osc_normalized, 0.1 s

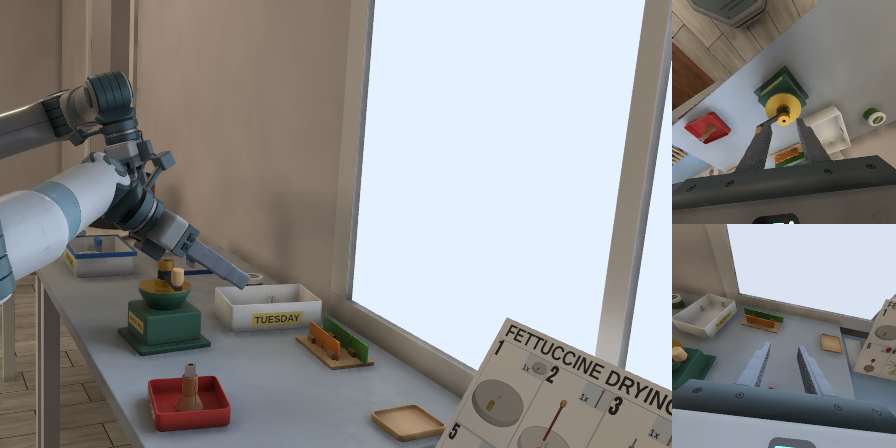R 686 -222 206, 79 20 -57, 25 -97 0, 50. L 590 70 223, 30 -9 -95, 30 96 0, 46. Base. Camera 437 -1352 514, 34 92 -18, 94 -33 7

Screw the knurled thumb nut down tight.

[0.000, 0.000, 0.000, 0.000, 0.000, 0.000, 0.22, -0.037, 0.009, 0.024, -0.045, -0.100, 0.000, 0.28, 0.000, 0.000, 0.000]
